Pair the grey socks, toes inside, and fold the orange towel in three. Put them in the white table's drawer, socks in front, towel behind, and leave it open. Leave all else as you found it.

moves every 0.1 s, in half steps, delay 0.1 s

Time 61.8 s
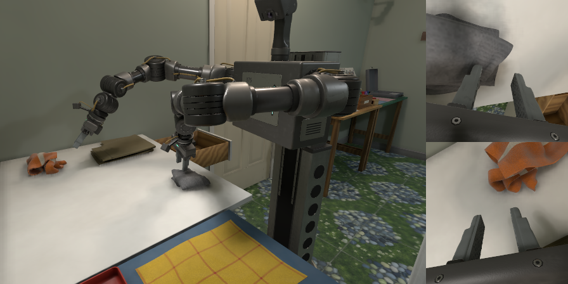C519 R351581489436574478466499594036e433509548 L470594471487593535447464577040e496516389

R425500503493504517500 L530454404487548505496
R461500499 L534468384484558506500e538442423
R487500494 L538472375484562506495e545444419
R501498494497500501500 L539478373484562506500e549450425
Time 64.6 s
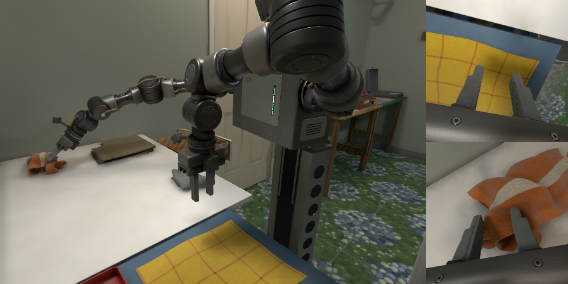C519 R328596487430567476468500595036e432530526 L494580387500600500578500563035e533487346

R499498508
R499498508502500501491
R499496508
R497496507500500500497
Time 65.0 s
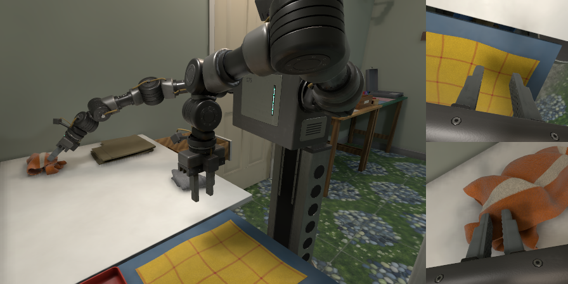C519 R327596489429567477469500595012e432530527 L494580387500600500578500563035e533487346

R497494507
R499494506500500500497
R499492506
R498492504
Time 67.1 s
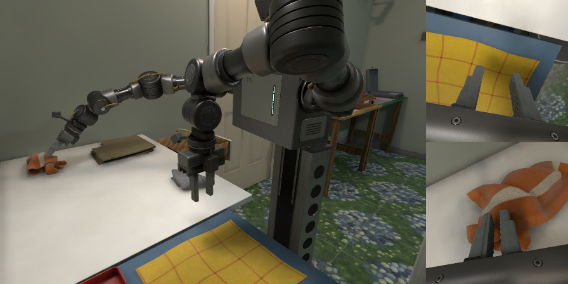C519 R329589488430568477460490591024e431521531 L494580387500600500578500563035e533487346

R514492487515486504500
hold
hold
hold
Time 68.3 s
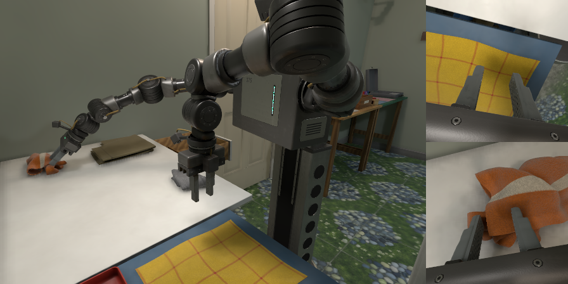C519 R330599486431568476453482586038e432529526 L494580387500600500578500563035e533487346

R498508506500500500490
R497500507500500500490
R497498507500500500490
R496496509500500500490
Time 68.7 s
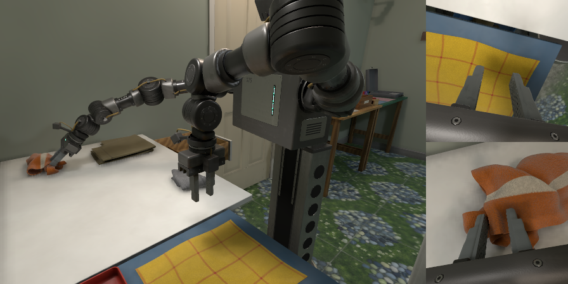C519 R330600487431568476453482586018e432530526 L494580387500600500578500563035e533487346

R494498508500500500491
R495498507
R498498506500500500494
R497494507500500500494
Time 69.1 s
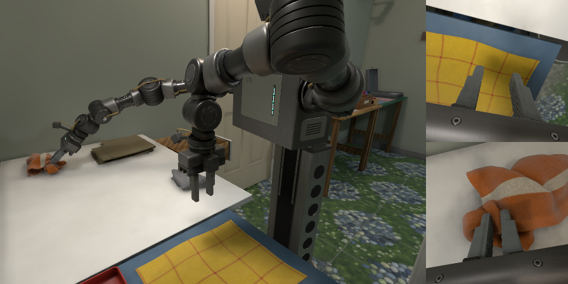C519 R329599488431568476453482586009e432530526 L494580386500600500578500563035e533487346

R497494507500500500495
R498496506500500500495
hold
hold
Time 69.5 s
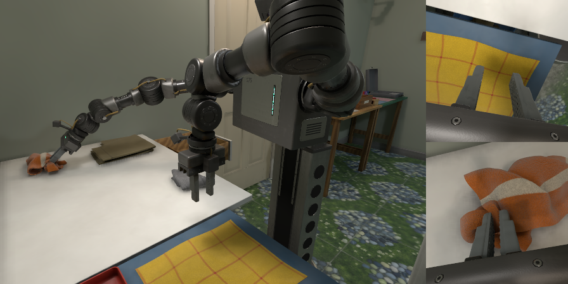C519 R328599489431568476453482586009e432530527 L494580387500600500578500563035e533487346

R500498500
R500484500
R500470500
R500474500
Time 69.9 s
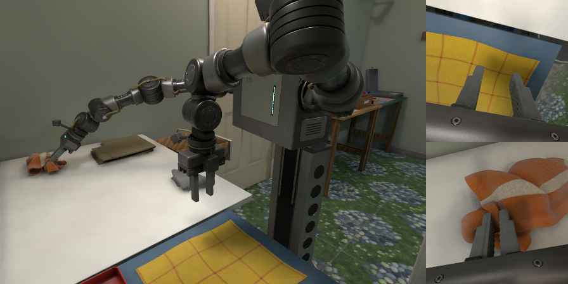C519 R328596489431568476453482586009e432527528 L494580387500600500578500563035e533487346

hold
hold
hold
hold
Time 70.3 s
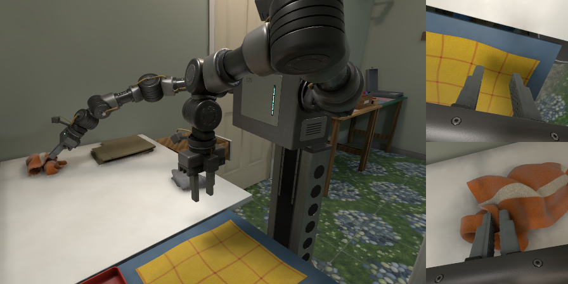C519 R328594489431568476453482586009e432527528 L494580387500600500578500563035e533487346

hold
R528498495
R558498488
R582496485
R595496482
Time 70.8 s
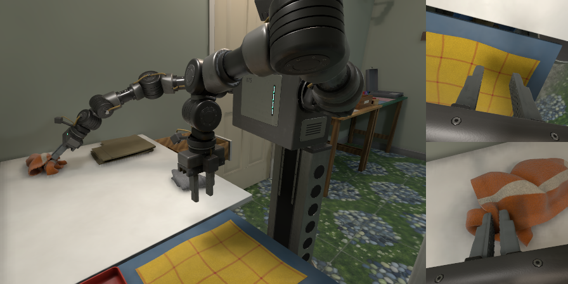C519 R336594488431568476453482586009e432520539 L494580386500600500578500563035e533487346

R601494478
R602496476
R601498474500500496500
R598498470
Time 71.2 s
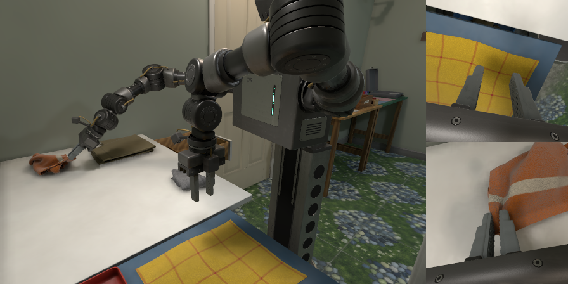C519 R356593483431568476453482586009e433515549 L494580386500600500578500563035e533487346

R597500467502500494500
R596500463503500493500e498478480
R594500458504500491500
R594500453505500489500
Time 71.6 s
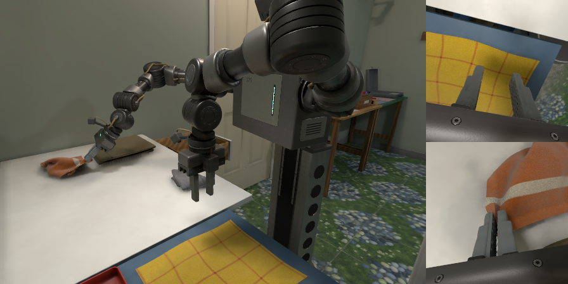C519 R376593477433571477452483586004e433511546 L494580387500600500578500563035e533486346

R591500450505500489500
R588500446504500486490
R585502443504502486500
R586502441506502485500e503482412
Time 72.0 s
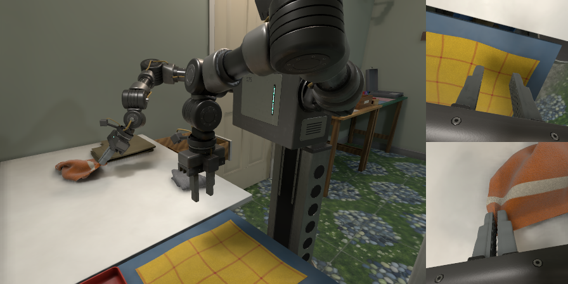C519 R395593466439577479451485586004e432509534 L494580387500600500578500563035e533486346

R583500438506500485500e507478407
R582500435507500483500e511486409
R581500433505500483500e514490410
R579502432505500483500
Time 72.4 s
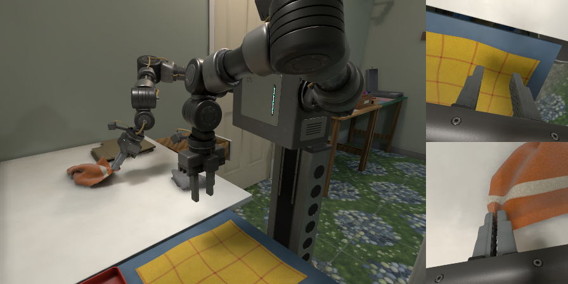C519 R412593453448584482450487585004e434506515 L494580386500600500578500563035e533486346

R576498428505500483500e526482409
R575500428505500483500e532474409
R575498428505498483500e534480415
R572500429505498483500e532496425
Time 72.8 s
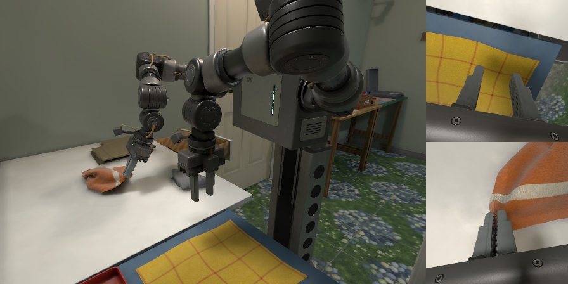C519 R428593439458590486449489585004e440502497 L494580386500600500578500563035e533486346

R562498437504500485500e529504438
R549500451503500488519e529494447
R530498470e520488467
R515492485501500498536
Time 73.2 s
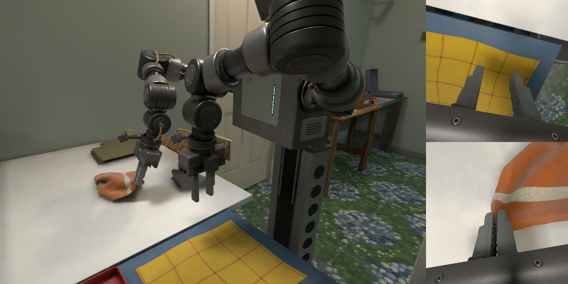C519 R440593427467594489447491585004e446501485 L494580386500600500578500563035e533486346

R508486492
R504478495
R500456500498500499500e511452505
R497436507499506497500e512434514
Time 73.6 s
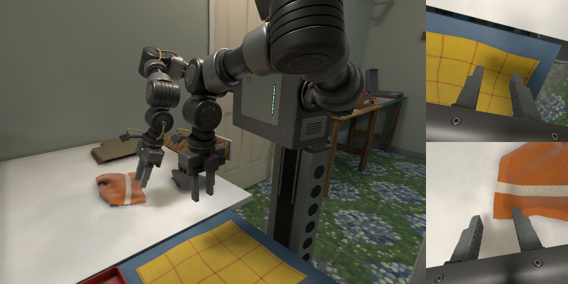C519 R442589425467594489447492585040e448496485 L494580387500600500578500563035e533487346

R486440529498522495500e501448529
R471458553495540491497e488464543
R455484574492556488500e481472555
R448498585493568486500e478480562
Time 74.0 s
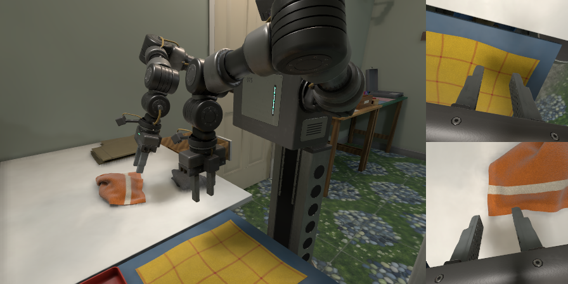C519 R437579432470595493465496594040e446487493 L494580386500600500578500563035e533486346

R449508589492572483500e471500568
R451510590492572483500e466514575
R451516588494572484500e468522575
R450520587494572484500e470528574
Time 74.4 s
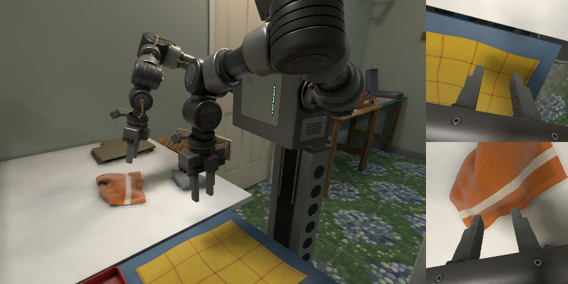C519 R427580451479598500515503599037e440489508 L494580386500600500578500563035e533486346

R450520585492572483497e473530578
R454520582491570485500e478528577
R454524582493570486500
R456524577493566486500
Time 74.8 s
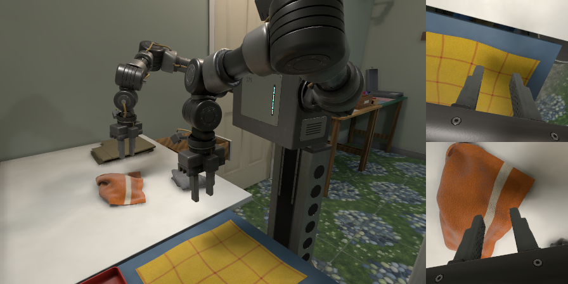C519 R417585468491600502563504578034e435495524 L494580387500600500578500563035e533486346

R464520563494556489500
R473514547495542491500
R485508524498522495500
R494502508501508498500
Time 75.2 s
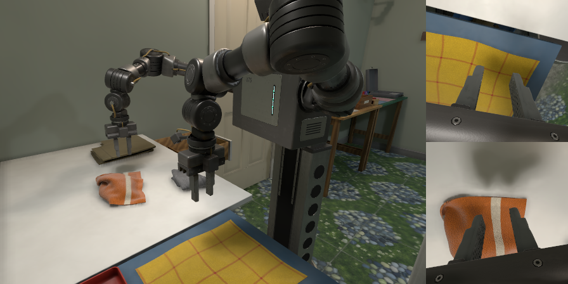C519 R410589480500600500587500550034e433500533 L494580387500600500578500563035e533486346

hold
hold
hold
R525506507498512504500 L476500520504506502500
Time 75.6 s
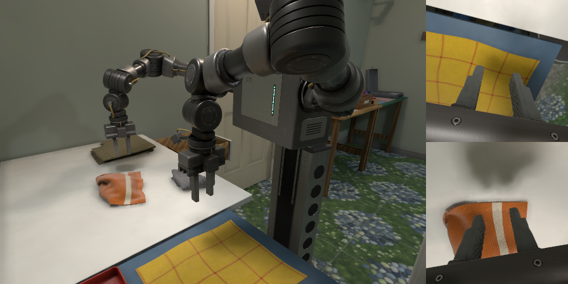C519 R409589480500600500587500549034e433500533 L494580386500600500578500563035e533486346

R550514511497524507500 L450500541507512505500
R556522516497528507500 L423502563509518508500
R546526513496526505500 L407504575511522509500
R527520507 L397512582515526511500
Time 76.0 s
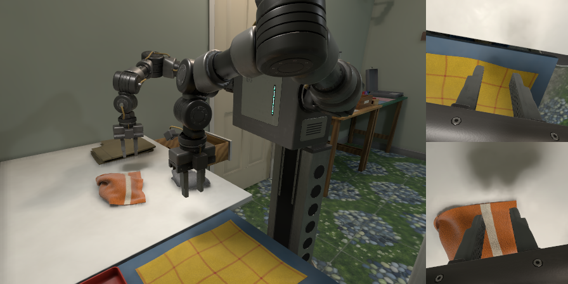C519 R418592483496600499594505535034e433503540 L482580396496600506583500555035e524489353

R510508502 L395518581515526511500
R503500499500500500500 L398524580515526511500e439530561
L397528582515526511500
L402532582514524513500
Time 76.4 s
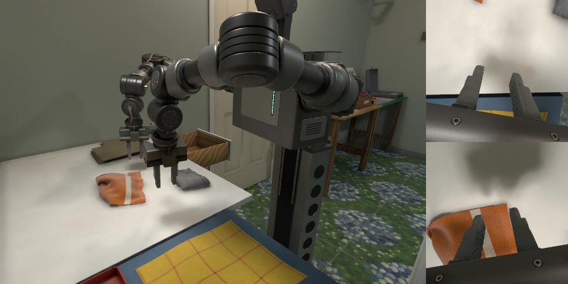C519 R421594483495600498595505530034e433504541 L461584412492598517592501539035e510496366

L409538576514522513500
L424534561511518509500
L445526542508514508500
L470512524
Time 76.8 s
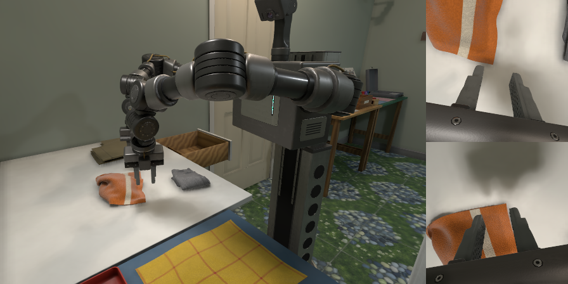C519 R421594483495600498595505530034e433504541 L443591427489596527597504525035e501504378

L490504509503502503500
hold
hold
hold
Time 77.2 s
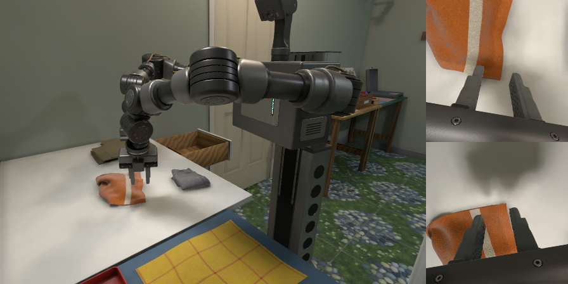C519 R421594483495600498595505530034e433504541 L441592429488595529597505523035e501505379

R501520492 L500520500500496500500
R504538485e496518474 L497540501500494500500
R504550480500498500500 L497554501500494500500
R503548482 L496554500500494500500
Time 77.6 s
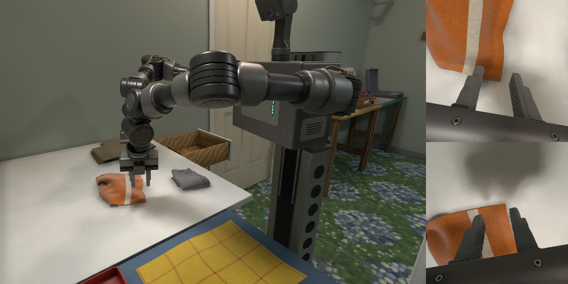C519 R421599481495600498595505531034e432507537 L441597429487595529596505526035e500510379

R506544487500498500500 L499546502
R503534493 L499534502500498500500
R501528498 L502528501
R500524500500500500492 L500524500500500500490
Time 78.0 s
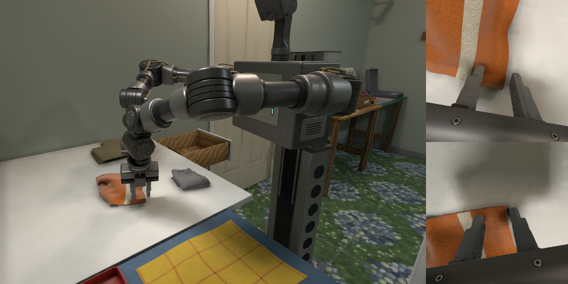C519 R422607479495600498595505532034e432512534 L440606429487595528596505528035e499516380

R496516498 L496516498
R493506497500500500483 L493506497500500500482
R493508497 L493506497
R492508499501500498492 L493506497499500497491
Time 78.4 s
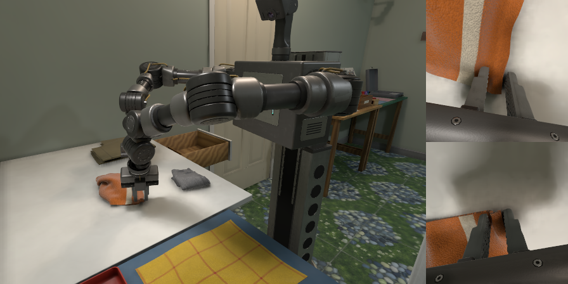C519 R421609478495600498595506532016e432513534 L439608429486595528596506528017e499517381

R490508498 L490506498
R492508499501500498495 L490506498500498500495
R490508498 L488506497500498500495
R490508498 L491504496
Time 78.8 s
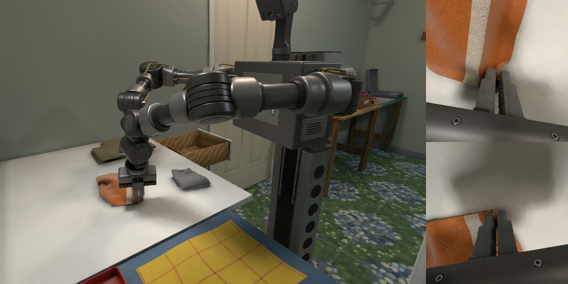C519 R419609478495600498595506532004e432513533 L438608428486595528596506529004e498517383

L493506497
hold
L496506498500500500490
R497506501 L496502498
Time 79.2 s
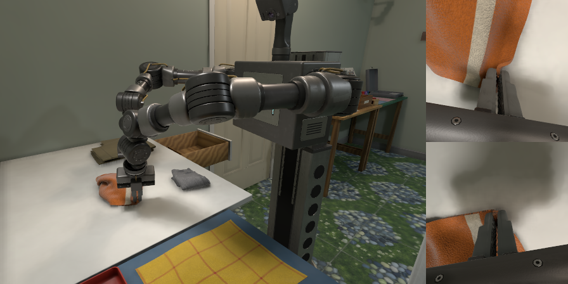C519 R419609478495600498595505532004e432514533 L437608428486595528596506529004e498517383

R497494501 L498492499
R497478501 L498478499
R500466500 L498464499
R502458501 L502458501
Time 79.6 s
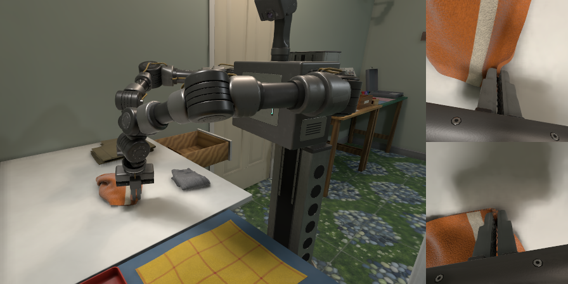C519 R418605478495600498595505532004e432511533 L436604428486595528596505529003e499514383

R503460499 L502460501
R500466500e503474503 L500468500
R498482499e503480499 L500480500
R500494500 L500492500
